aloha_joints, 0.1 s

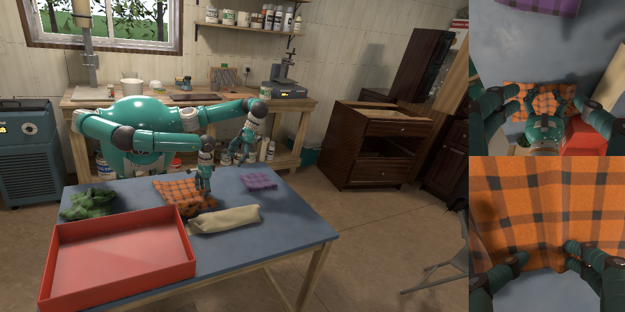R joints 133 7 -82 61 101 -87 -101, 449 204 17, -2 -1 -100, -100 -5 2, 43, tips 0 -30 145, 12 29 147, -12 30 147. L joints 114 108 -65 104 -52 91 30, 447 344 164, 1 -37 -93, 100 2 0, 67, tips 0 43 146, 12 -41 147, -12 -41 147. Torso joints 323. Base. Camera 1330 -113 689, -79 40 -46, 40 91 11
[1.982, 1.877, -1.129, 1.814, -0.915, 1.592, 0.528, 0.53, 0.000, 0.043, 0.146, 0.012, -0.041, 0.147, -0.012, -0.041, 0.147, 2.321, 0.114, -1.427, 1.062, 1.769, -1.521, -1.760, 0.34, 0.000, -0.030, 0.145, 0.012, 0.029, 0.147, -0.012, 0.030, 0.147, 0.323, 0.000, 0.000, 0.000]

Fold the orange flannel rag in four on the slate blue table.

[1.982, 1.876, -1.129, 1.813, -0.915, 1.593, 0.528, 0.53, 0.000, 0.043, 0.146, 0.012, -0.042, 0.147, -0.012, -0.041, 0.147, 2.317, 0.113, -1.431, 1.060, 1.766, -1.519, -1.762, 0.25, 0.000, -0.021, 0.143, 0.012, 0.022, 0.145, -0.012, 0.024, 0.145, 0.323, 0.000, 0.000, 0.000]
